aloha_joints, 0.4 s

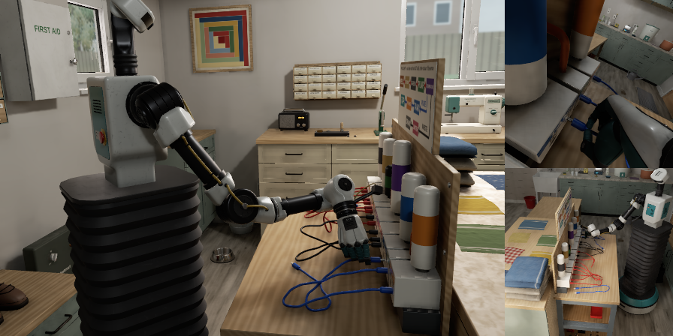R joints 24 17 65 -24 -99 127, 444 -501 71, 21 -20 -96, -67 -74 0, 0, tips 18 35 106, 19 50 109, 7 46 62, -10 43 56, -22 42 51. Torso joints 425. Base. Camera -400 -1220 593, 54 81 -22, 83 -56 -4
[0.425, 0.302, 1.141, -0.418, -1.732, 2.215, 0.00, 0.018, 0.035, 0.106, 0.019, 0.050, 0.109, 0.007, 0.046, 0.062, -0.010, 0.043, 0.056, -0.022, 0.042, 0.051, 0.425, 0.000, 0.000, 0.000]

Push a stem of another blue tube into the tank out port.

[0.445, 0.306, 1.101, -0.436, -1.680, 2.242, 0.00, 0.021, 0.058, 0.092, 0.025, 0.029, 0.090, 0.007, 0.045, 0.062, -0.011, 0.043, 0.056, -0.022, 0.042, 0.051, 0.425, 0.000, 0.000, 0.000]
